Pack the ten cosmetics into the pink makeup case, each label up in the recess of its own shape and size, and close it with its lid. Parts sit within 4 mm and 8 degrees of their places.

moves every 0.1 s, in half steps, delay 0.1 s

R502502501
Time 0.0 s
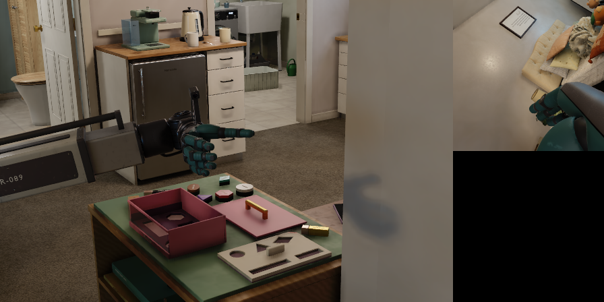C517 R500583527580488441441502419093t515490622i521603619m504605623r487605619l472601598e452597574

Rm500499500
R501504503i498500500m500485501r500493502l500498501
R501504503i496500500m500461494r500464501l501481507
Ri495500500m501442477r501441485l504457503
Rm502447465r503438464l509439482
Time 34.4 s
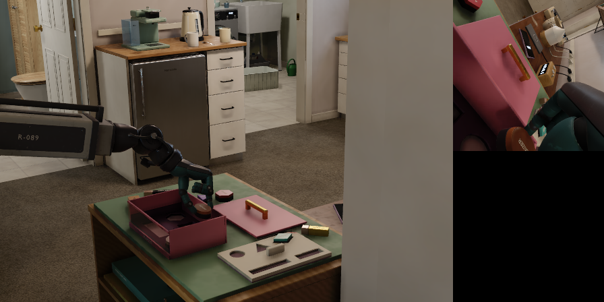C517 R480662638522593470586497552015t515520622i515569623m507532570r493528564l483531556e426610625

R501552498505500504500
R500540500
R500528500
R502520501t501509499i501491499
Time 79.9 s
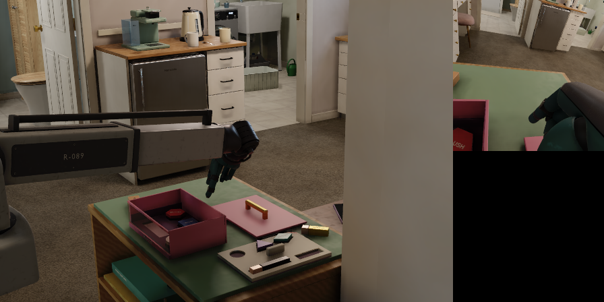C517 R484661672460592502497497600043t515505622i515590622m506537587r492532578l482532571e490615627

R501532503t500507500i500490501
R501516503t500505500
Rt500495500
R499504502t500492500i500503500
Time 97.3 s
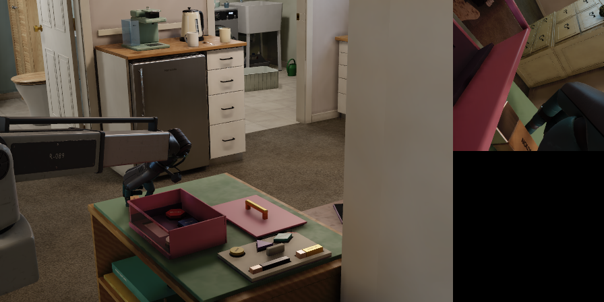C517 R428678692485592538405497469014t515524622i515572623m506536587r492531578l482532570e450627665

Rt501507498i501492499m500499498r500500498l501500499
Rt502514496i502486498m500498496r500499496l501499496
Rt502518494i502483496m500498496l502499496
R499502502m500498496r500499496l502499496
R499496502t501519495i502481496m500498496r500499496l501500496
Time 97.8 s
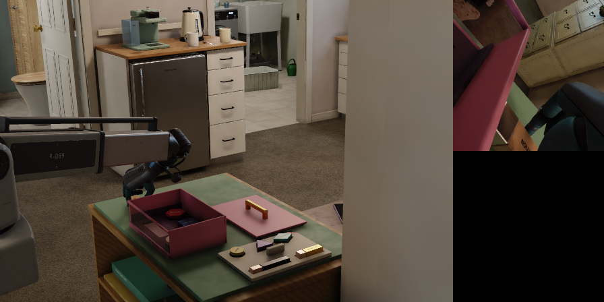C517 R428678692485592538405497469011t516525621i515569623m507535584r492530575l483531567e450627665

R501482503m500498496r500499496l501499496
R502452501m500499496r500499496l501499496
R505422493500498500500m500499496r500499496l501500496
R515406472500494500500t501518494m500499496r500499496l500500497
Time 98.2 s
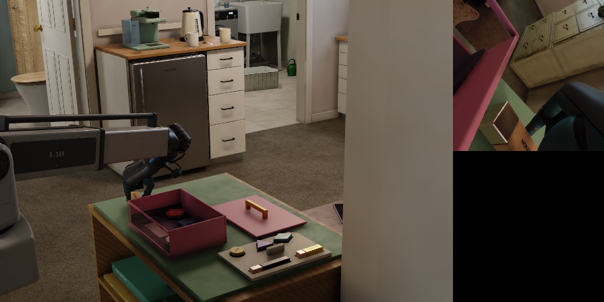C517 R428673692485592538405497469010t515526622i515569623m507533579r492529571l484530562e450622664

R526406448500490500500m500499496r500499496l500500498
R540432423500486500500m500499496r500499496l500500498
R549464405497484501500
R553494394497482501500m500500497r500500497
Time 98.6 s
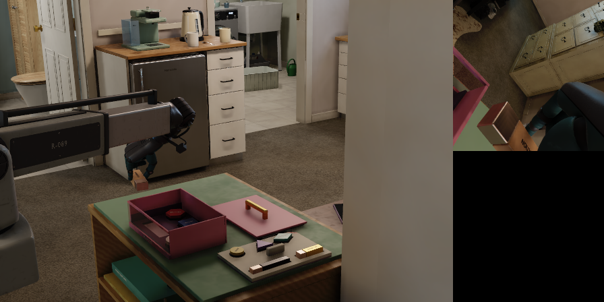C517 R434653681483591537407498463009t515526622i515569623m507532575r492528567l483530558e454605655

R553514394498480499500
R549528405498482499500
R540532423497486501500m500501498r500501498
R526526450497490501500
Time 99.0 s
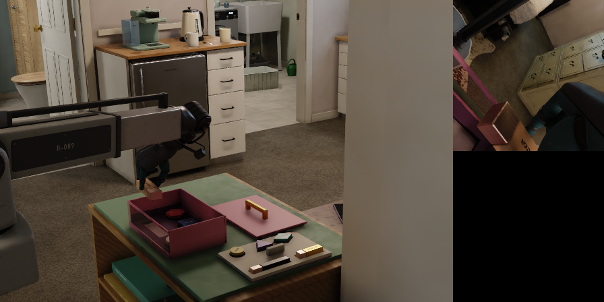C517 R445654658478591534413498451009t515526622i515569623m507532572r492528566l483531557e463605639

R514518475
R505510493498498499500
R502506501
hold
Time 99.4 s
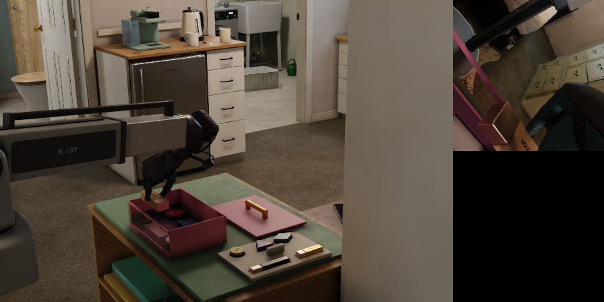C517 R448657650476591533415497447010t515526622i515569623m507533570r492529565l483531557e466608633

hold
R501526503495496496500
R501546503491494495500
R500558504493496495500
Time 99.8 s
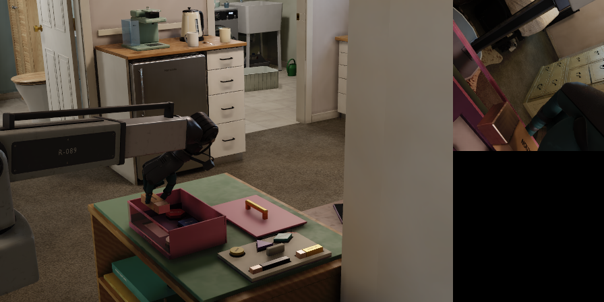C517 R448660650477593530416497446010t515526622i515569623m507533570r492529565l483531557e466610634

R500558504495500496500
R499550504496500499500
R499538504
R499526502
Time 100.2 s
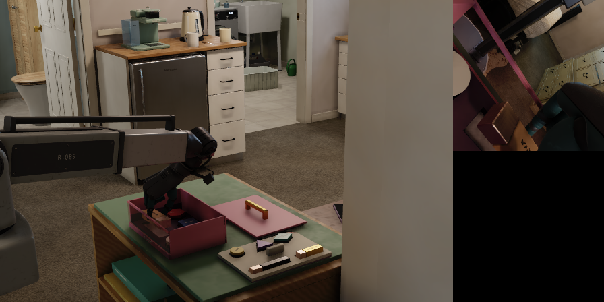C517 R448671651479594527417497445010t515526622i515569623m507533570r492529565l483531557e465619637

R501518503t500514496i502485497
R500514504t500505499i501495500r500500499
R498514506502500501500t500499500i500501500r500500501
R499516504505500504500r499500500
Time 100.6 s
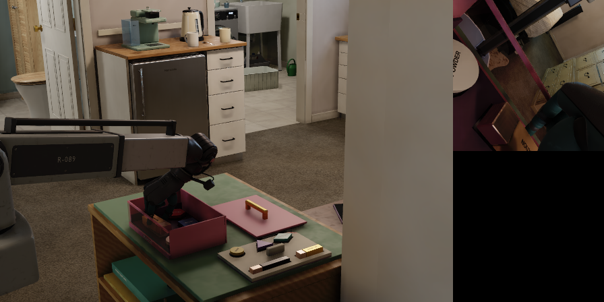C517 R448675651479594527417497445011t515525622i515570623m507533570r492529565l483531557e465623637

R502516501509500505500t500499500r500500499
R503512499t500499500i500501500r500500499
R500506500t500497500i500503500
Rt500494500i500507500m500500504r500500503l500500502
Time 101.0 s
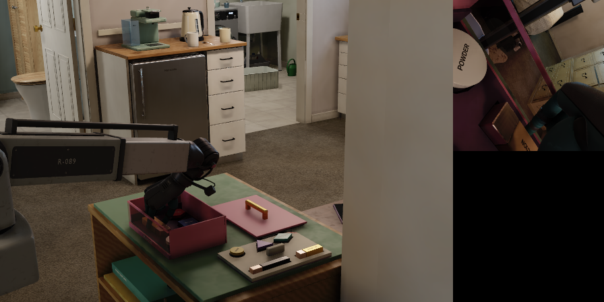C517 R448677651476592531417497445013t515523622i515572623m507533570r492529565l483531557e466625636

Ri500506500m500501505r499501505l499500505
Rt500497500i500503500m500502511r499501505l499501510
Rm500501506r499501504
Rm500501504r500501503l500501505
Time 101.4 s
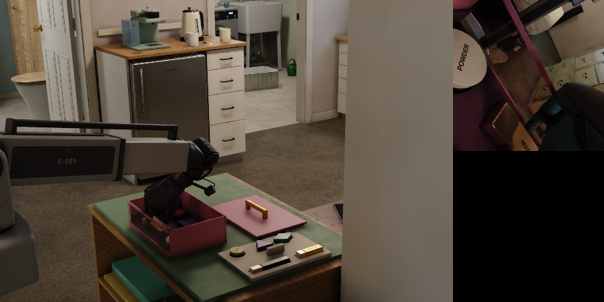C517 R448677651476592531417497445022t515519622i515577623m507534578r492530571l482531563e466625636

Rm499501503r500501503
Rr500501503l500501502
R501502503m500501503r500501503l500501502
R501496503m500501503r500501503l500501502
R501480503m500501503l500501502
R504456506m500501503l500500503
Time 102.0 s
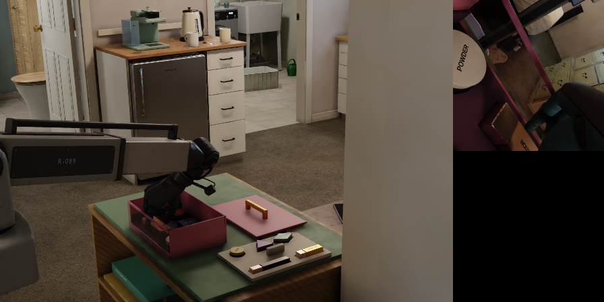C517 R448676651476592531417497445022t515518622i515577623m507535583r492531576l482532568e466624636

R506440507m500501503
R504436506
R501448503
R499468502
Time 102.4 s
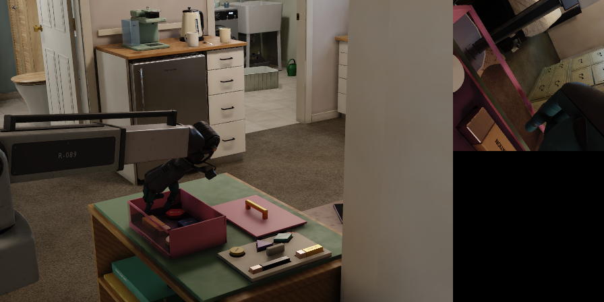C517 R449664651476592531417497445023t515518622i515577623m506536586r492532578l482532570e467614636

R499486502
hold
R500504504
hold
